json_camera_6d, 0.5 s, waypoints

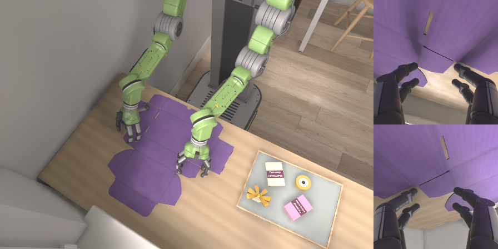R -255 41 1137, -21 74 64, 58 62 -52, 72, tips 18 -44 147, 18 44 147, -18 44 147, -18 -43 147. L 21 179 1052, -15 77 62, 99 15 4, 71, tips 18 44 147, 18 -44 147, -18 -44 147, -18 44 147. Base. Camera 1055, -6 -43 -90
{"right": {"position": [-0.255, 0.041, 1.137], "rotation": [0.787, -0.262, 0.559, 0.580, 0.624, -0.524], "gripper": 0.072, "thumb": [0.018, -0.044, 0.147], "index": [0.018, 0.044, 0.147], "middle": [-0.018, 0.044, 0.147], "ring": [-0.018, -0.043, 0.147]}, "left": {"position": [0.021, 0.179, 1.052], "rotation": [0.061, -0.623, 0.780, 0.987, 0.153, 0.045], "gripper": 0.071, "thumb": [0.018, 0.044, 0.147], "index": [0.018, -0.044, 0.147], "middle": [-0.018, -0.044, 0.147], "ring": [-0.018, 0.044, 0.147]}, "base": [0.000, 0.000, 0.000]}

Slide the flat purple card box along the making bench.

{"right": {"position": [-0.227, 0.005, 1.152], "rotation": [0.788, -0.260, 0.559, 0.579, 0.621, -0.528], "gripper": 0.072, "thumb": [0.018, -0.045, 0.147], "index": [0.018, 0.044, 0.147], "middle": [-0.018, 0.044, 0.147], "ring": [-0.018, -0.044, 0.147]}, "left": {"position": [0.047, 0.142, 1.068], "rotation": [0.057, -0.625, 0.779, 0.987, 0.155, 0.052], "gripper": 0.072, "thumb": [0.018, 0.044, 0.147], "index": [0.018, -0.044, 0.147], "middle": [-0.018, -0.044, 0.147], "ring": [-0.018, 0.044, 0.147]}, "base": [0.000, 0.000, 0.000]}
